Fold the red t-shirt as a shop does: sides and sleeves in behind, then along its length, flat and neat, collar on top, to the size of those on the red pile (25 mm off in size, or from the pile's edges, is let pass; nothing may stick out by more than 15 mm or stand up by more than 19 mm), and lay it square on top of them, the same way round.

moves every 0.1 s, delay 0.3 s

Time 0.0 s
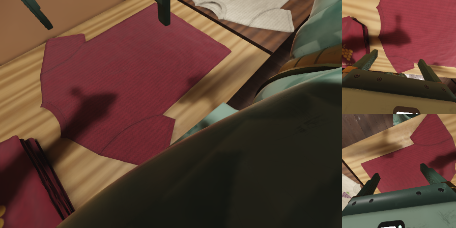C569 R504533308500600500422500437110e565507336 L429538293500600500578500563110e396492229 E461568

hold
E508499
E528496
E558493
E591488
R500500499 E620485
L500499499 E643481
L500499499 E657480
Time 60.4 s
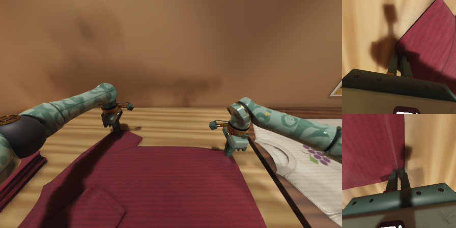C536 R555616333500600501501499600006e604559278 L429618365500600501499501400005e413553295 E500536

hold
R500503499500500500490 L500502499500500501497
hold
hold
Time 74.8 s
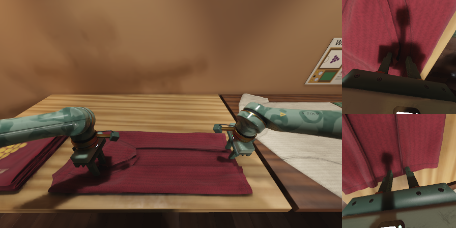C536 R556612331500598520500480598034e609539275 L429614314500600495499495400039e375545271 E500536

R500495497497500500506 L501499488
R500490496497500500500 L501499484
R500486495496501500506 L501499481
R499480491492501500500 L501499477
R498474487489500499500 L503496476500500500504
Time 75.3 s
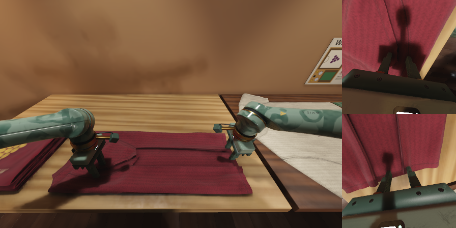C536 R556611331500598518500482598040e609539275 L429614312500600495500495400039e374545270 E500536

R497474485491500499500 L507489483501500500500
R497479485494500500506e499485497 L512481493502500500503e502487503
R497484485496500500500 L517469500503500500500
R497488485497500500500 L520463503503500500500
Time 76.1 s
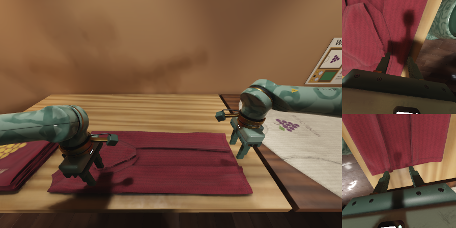C536 R554596321500600501501499600052e608529274 L436602302500600500500500400046e373538268 E500536

hold
hold
B501502497
B503506488
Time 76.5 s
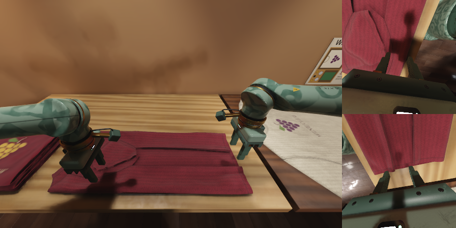C536 R554596320500600500501500600052e608529274 L437600302500600500500500400046e374536269 E500536

B505513476
R500500500 B508520463
B512527451
B515532440
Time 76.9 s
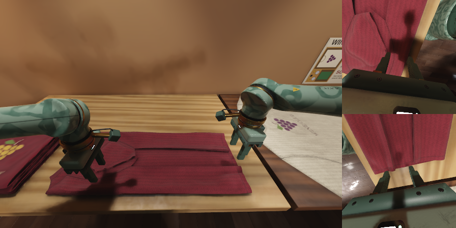C536 R554596320500600500501500600052e608529274 L437600302500600500500500400046e374537267 E500536

B517537432
B519539426
B520541422
B520542421
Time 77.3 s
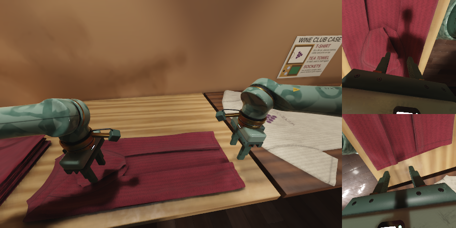C536 R554596320500600500501500600052e608529276 L437600302500600500500500400046e374537265 E500536

B520542421
B520541424
B518538429
B516533438
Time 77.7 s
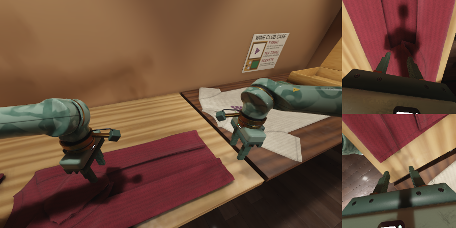C536 R554596320500600500501500600052e608529276 L437600302500600500500500400046e374537264 E500536

B513528447
B510523458
B507517469
B504509483
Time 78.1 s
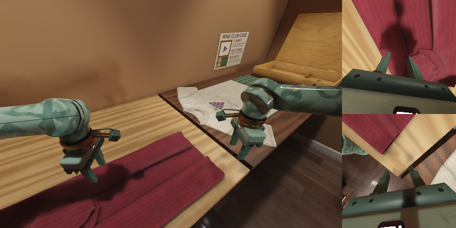C536 R554596320500600500501500600052e608529275 L437600302500600500500500400046e374537266 E500536

hold
hold
hold
hold
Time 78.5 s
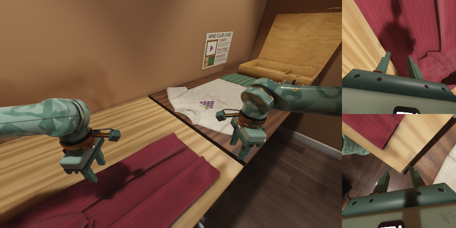C536 R554596320500600500501500600052e609529273 L438600302500600500500500400046e374536268 E500536

hold
hold
E500501
E505515
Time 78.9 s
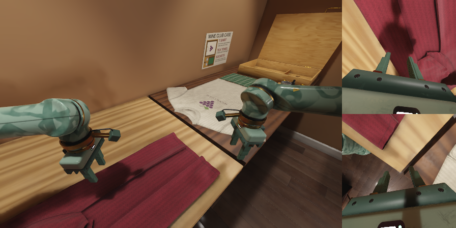C536 R554596320500600500501500600052e608529273 L437600302500600500500500400046e374537269 E500536

E513540
E521563
E522568
E517551
hold
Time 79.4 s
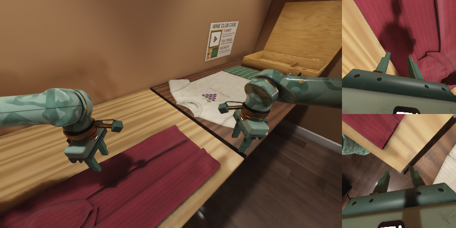C541 R556593319500600500503500600052e610527271 L440597304500600500497500400046e375534273 E502540

hold
hold
hold
hold
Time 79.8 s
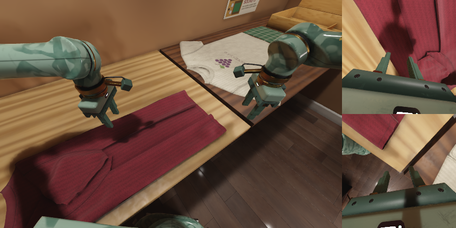C553 R563588317500600500510500599052e613521265 L445592310500600500490500400046e379529283 E506552

hold
R495501497500505500500 L514501509500505500500
R489503495500511500500 L527502518500511500503
R487505495500514500500 L534503523500514500500
R487505495500514500500 L534503523500514500500
R487504494500513500500 L534503523501514500500
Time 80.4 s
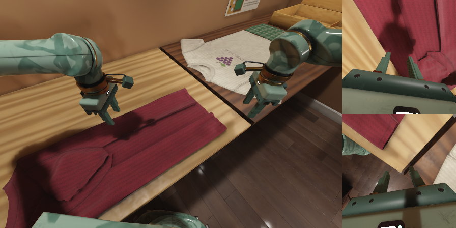C553 R563588317500600500513500599052e613521266 L447592312500600500487500401046e381529285 E506553

R487504494500513500500 L534503523501514500500
R487504495500514500500 L534503523501514500500
R487504495500514500500 L534502523500514499500
R488504494500513500500 L533502523500514499503
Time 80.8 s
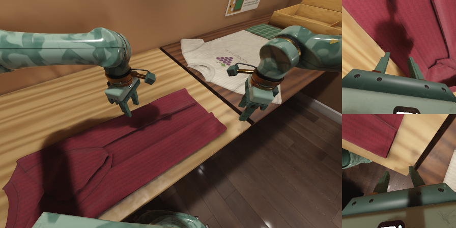C553 R557590315500600500532500595052e611523268 L461593321500600500468499405049e395530296 E506553

R488504494500513500500 L533503523501513500500
R487504494500513500500 L534503523501513500500
R487504494500514500500 L534503524501514500500
R487504495500514500500 L534502524501514499500
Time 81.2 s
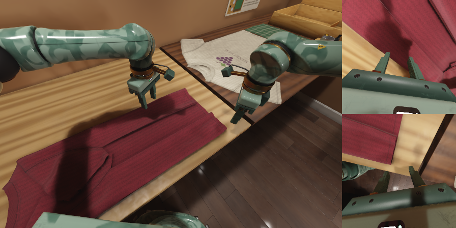C553 R552592312500600500550500586052e609524270 L475595331500600499450499414051e410533302 E506553

R487504495500513500500 L534503523501514499500
R487503495501513501500 L534503524501514500500
R487504494501513501500 L533503524501514500503
R487504494500513500500 L534502524502513500500
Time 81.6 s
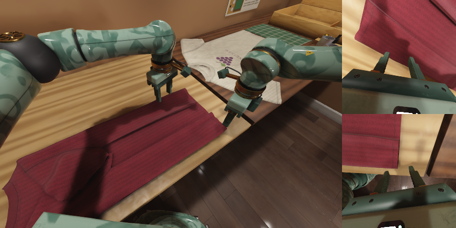C553 R546594310501600500567500574052e607526273 L489596341500600499434499425052e427537306 E506553

R488503495500512500500 L531502522502513500500
R492502497500508500500 L520501513501508500500
R497501498
L500500501
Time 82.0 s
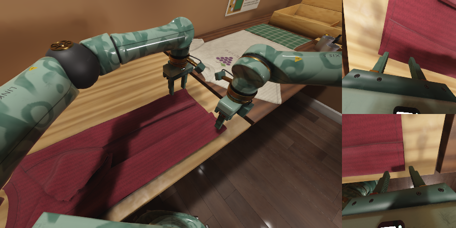C553 R541596308500600500580500560052e604528275 L503597351500600499420499439055e448540305 E506553

hold
hold
hold
R499511498 L498511499
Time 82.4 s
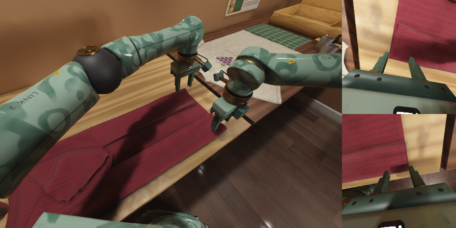C553 R539597308500600500584500555052e603529276 L509598354500600500416499445055e458541303 E506553

R498522497 L496522498
R498523498 L496523498
R499515499 L498515499
R500510499 L500510500
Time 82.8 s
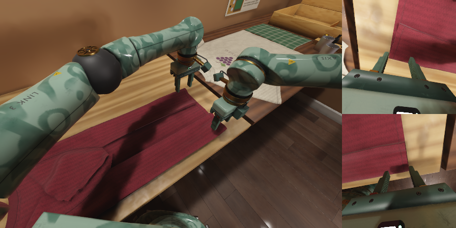C553 R539598308500600500584500555052e603530277 L508600354500600500416500445055e457542303 E506553

R500507499 L501508499500501500497
R500505500 L500506499500501500496
R500503500 L500503500501500500510
R500502499 L500501500500500500503
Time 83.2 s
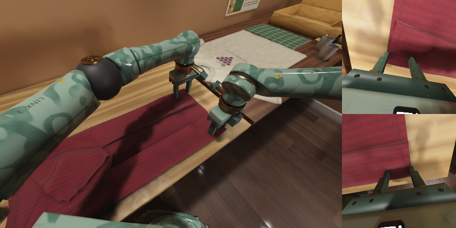C553 R538606307500600500584500555052e602535277 L507607354500600500416500445055e457546303 E506553

L500501500500500500500
hold
hold
hold
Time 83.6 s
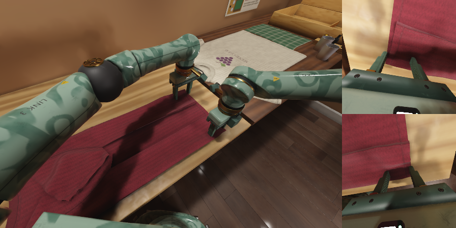C553 R538607307500600500584500555052e602535278 L507609354499600500416500446054e457547303 E506553

hold
R500502500 L500502499
R500504500500500500491 L500503499500500499490
R499504499 L500503499500500499490
R499503499499500500500 L500503500
L500503500500500500503
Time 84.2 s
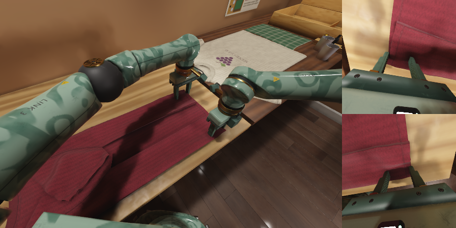C553 R538607307500600501584500555052e602535278 L507609354499600500416500446054e457547303 E506553

R500503499499500500496 L500503500500500500496
R499503498 L498503499
R499503498500500500492 L498503499499499500492
R498503498 L498503499
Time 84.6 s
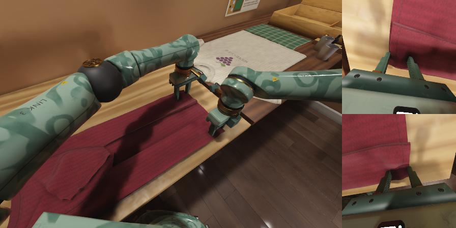C553 R538608308500600500584500555044e602536278 L507609354500600501416500446047e456548303 E506553

R497503498499500500494 L498503498500500500494
R497503497 L496503498
R497503497499500500493 L496503498500500500493
R496503496 L496503497
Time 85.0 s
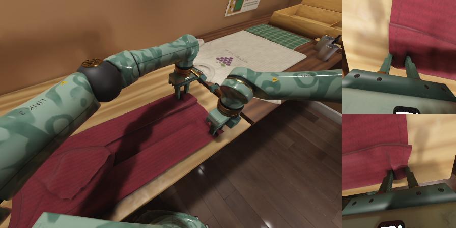C553 R538608307500600501584499554033e602536278 L507609353500600500416500445034e456548303 E506553

R496503496499500501493 L496503498499500500493
R496503497 L496503498e494498501
R497503497500500500494 L496503498500500500494
R496503497 L496503498
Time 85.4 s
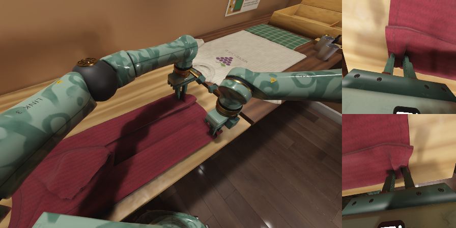C553 R536608306501600501584499554022e601536279 L506609353499600501416500445022e453548304 E506553

R496503497499500500495 L496503498500500500495
R497503497 L496503498
R498503498 L497503498
R498503498 L497503498499500500500
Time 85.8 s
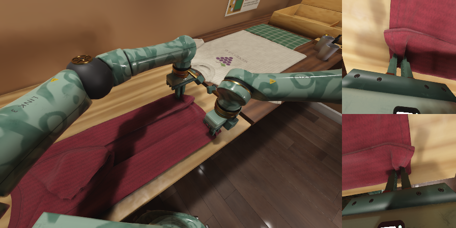C553 R535608306500600501584499554012e601536279 L504609352500600501416500446012e450547305 E506553

R498503498
hold
R499503498
hold
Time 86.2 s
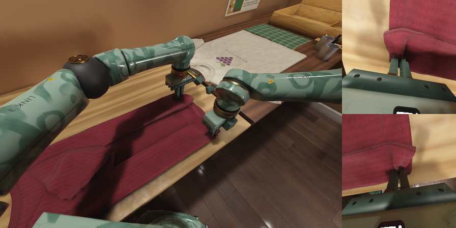C553 R534608305500600501584500554007e600536279 L504609351500600501416500446007e448547305 E506553

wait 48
R499498498 L498498499
R498492498 L497492499
R497486498 L496485498
R496481497 L496480497
R493477495501500499500 L493476495501500499500
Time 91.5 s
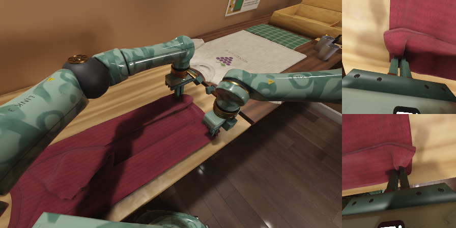C553 R534607305500600500584500554007e600536279 L503609351500600500416500446007e448546305 E506553

R490473493 L490473493
R485468490501500498500 L485467490501500498500
R484467489e485476505 L484467488
R488477492e489482503 L488478492
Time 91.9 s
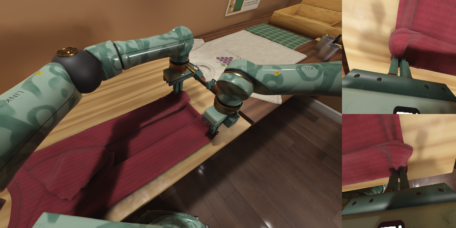C553 R532600303500600501584499554007e599532279 L501601350500600501416501446007e444542306 E506553

R495491497500500499500e497492501 L495491497
Re499500501
R501501500
R500500499
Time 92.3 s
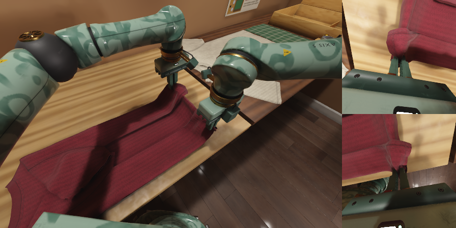C553 R527588300502600502584497554007e596524281 L496590346503600502416503446007e434536307 E506553

hold
L500500499
hold
hold
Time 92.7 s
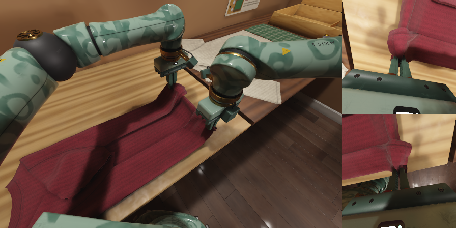C553 R526588300503600502584497554007e595524281 L496589346502600502416503446007e434536307 E506553

hold
R492485495501500499500 L492485495501500499500
R485471490502500498500 L485471490502500498500
R480464487502500497500 L480464486502500497500
R480467486501500497500 L479466485501500497500
R480470487501500498500 L479469486501500497500
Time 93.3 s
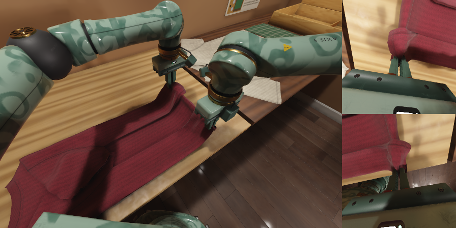C554 R524584298504600502584496554007e593522281 L494586345503600503416504446007e431534306 E506553

R479471487502500498500 L479471486501500497500
R479473486502500497500 L479473485502500497500
R479475485502500496500 L478475485502500497500
R479477486503500496500 L478477484502500496500
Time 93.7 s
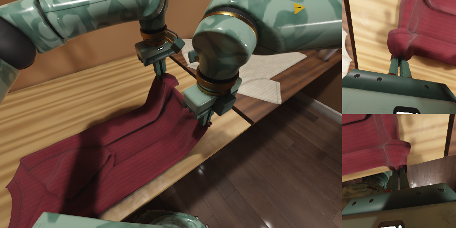C553 R516571293507600505584491554007e585513283 L485572339508600505416509446007e419527304 E506553

R478478486503500496500 L478477484502500496500
R477479485503500496500 L477479484502500496500
R476480485502500496500 L477480485502500496500
R476482484502500496500 L476481484502500496500
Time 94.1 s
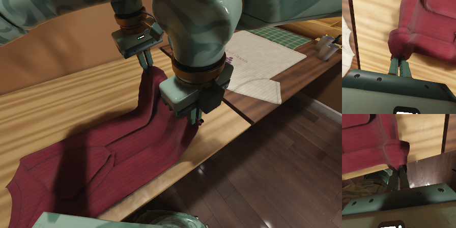C553 R507561287513599509583485554007e574504283 L476562333513599509417516446007e407522300 E506553

R476483484503500496500 L475482483502500496500
R474483483503500496500 L474484482502500496500
R473484482503500496500 L473484482503500496500
R471485481503500496500 L471485481503500496500
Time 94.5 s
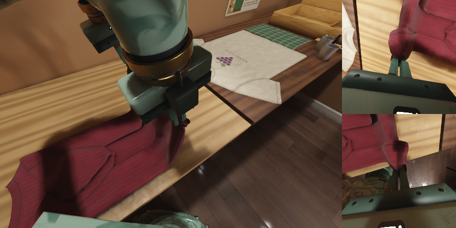C553 R497553281519598512582478553007e561496282 L466554327519597512418523447007e394520293 E506553

R470486480503499495500 L470486480503500496500
R469486479503499495500 L469487479502500496500
R471488480503500496500 L471488480502500496500
R482493487 L482493487
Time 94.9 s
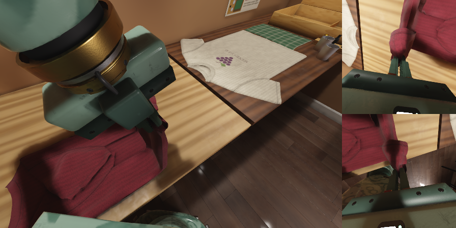C553 R486546273525595516580470552007e546490277 L455548320525595517420530448007e382520284 E506553

L494497495
R501500501
R501500501
hold
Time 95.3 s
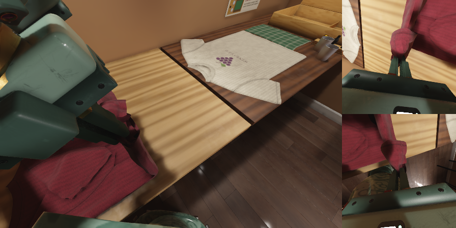C553 R476543267530593519578465551007e532486269 L445544313529594520422535449007e372523273 E506553

L499499499
hold
hold
hold
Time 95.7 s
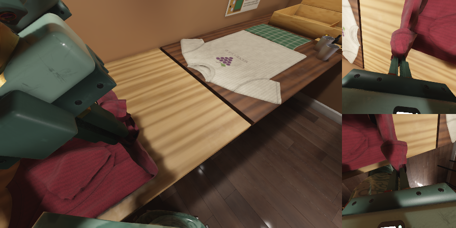C553 R476543267529594519579465551007e531486269 L445544313529594519422535449007e372522272 E506553

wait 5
R501499500 L501499500
R502499501 B499501500
L502500501 B498502500
R502500501 L503500501 B498502500
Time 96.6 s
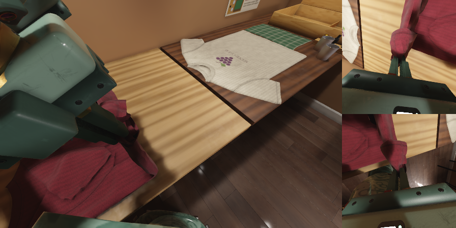C553 R476543267529594519579465551007e531486269 L445544313529594519422535449007e371522272 E506553

R503500501 L503499502 B498503500
R505500503 L504499503 B497504500
R505499503 L505500503 B496504500
R505499503 L505499502 B496504500
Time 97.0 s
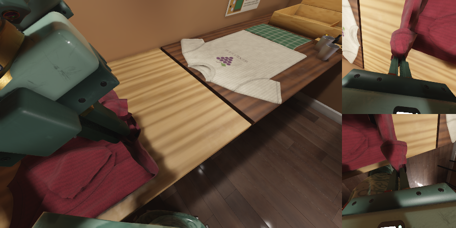C553 R477543267529594519578465551007e532486270 L446544314529594519422535449007e372522273 E506553

R507499503 L506499503501500499500 B495505500
R507500505 L507499505e503497504 B495506500
R506500505 L507500505e505496506 B494507500
R507500505 L508499505e507496505 B494507500
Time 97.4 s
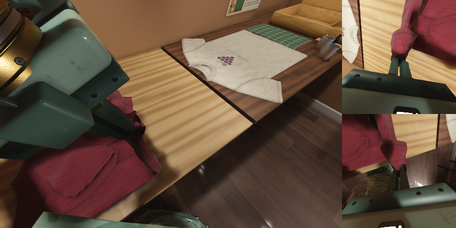C553 R479543269529594519579465551007e534485270 L448544315529594519421535449007e374522275 E506553

R509500505 L508500505 B493507500
R510499506 L509499506 B493508500
R510499506 L510499506 B492509500
R509499506 L510499507 B492509500
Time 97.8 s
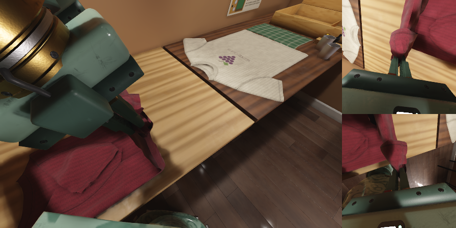C553 R481543271529594519579465551007e537486271 L451544317530593519422535449007e375521277 E506553

R510500507 L511499507 B491509500
R512500507 L511499507 B491509500
R512499508 L511499508 B491510500
R512499508 L512499508 B491511500
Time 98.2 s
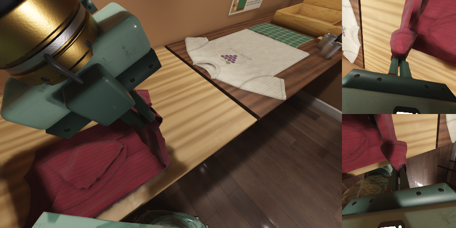C553 R485543274529594519579465551007e542485272 L455544320530593519422536449007e379520280 E506553

R512500509 L512500509 B490511500
R513500509 L513500508 B489511500
R514499508 L514499508 B489512500
R513499508 L514499509 B489512500
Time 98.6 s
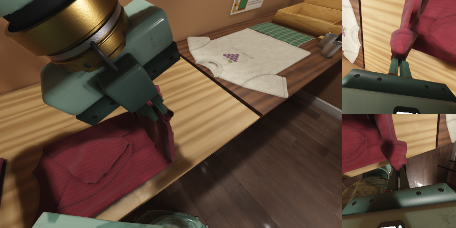C553 R490543277529594519579465551007e547485273 L459544324530594519422535449007e383519284 E506553

R512500510500500499500 L513500510 B489512500
R514500511 L514500510 B489513500
R515499509 L515499509 B489513500
R514499509 L514499510 B488513500
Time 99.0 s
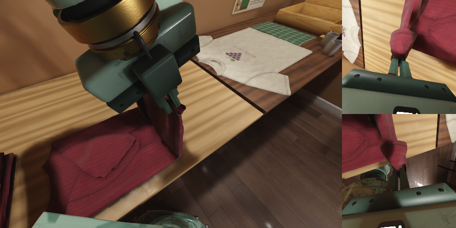C553 R496543281529594519579465551007e552485274 L465544328530594519422535449007e388518288 E506553

R515500510 L514499510 B488513500
R515500510 L514499510 B488513500
R515500510 L515499510 B488513500
R515499510 L515500511 B488513500
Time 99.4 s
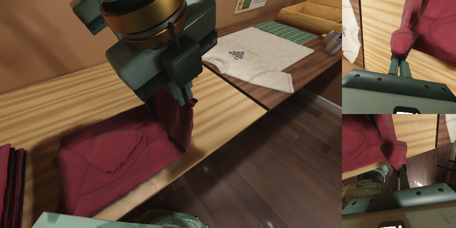C553 R502543286530594519578465551007e558485273 L471544332530594519422535449007e394517292 E506553

R515499510 L515499510 B488514500
R515499511 L515499510 B488514500
R515500511 L515499510 B487513500
R515499510 L515499510 B487513500
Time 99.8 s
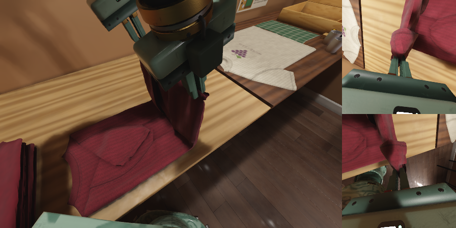C553 R508543290530594519578465551007e564486273 L477544337530594519422535449007e400517296 E506553

R515500509 L515499510 B488513500
R514499510 L514499510 B488514500
R514500511 L514500511 B488513501
R515499510 L515499510 B488513500
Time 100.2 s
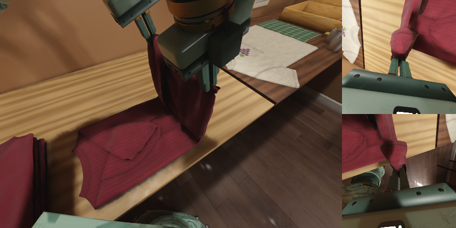C553 R514543295530594519578465551007e569486272 L483544341530594519422535449007e407517299 E506553

R515499509 L515499509 B489513500
R514500510 L514499509 B489513500
R513500510 L513499510 B489512500
R513499509 L513499510 B489512500
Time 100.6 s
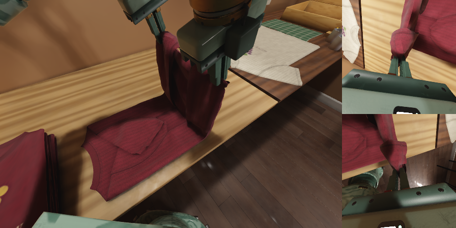C553 R520543300530594519578465551007e575487272 L490544346530594519422535449007e415517301 E506553

R514499508 L514499508 B489512500
R513500509 L513500508 B489511500
R511499509 L512500509 B490511500
R512499508 L512499509 B490511500
